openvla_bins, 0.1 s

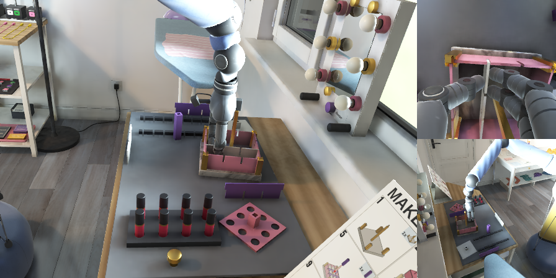R 25 17 981, -9 81 58, -1 -58 81, 3, tips 0 -14 176, 15 12 178, -15 11 178. Base. Camera 1337, 11 -86 -50

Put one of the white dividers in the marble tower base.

128 128 128 128 128 128 21 128 128 128 128 129 128 128 129 128 128 128 128
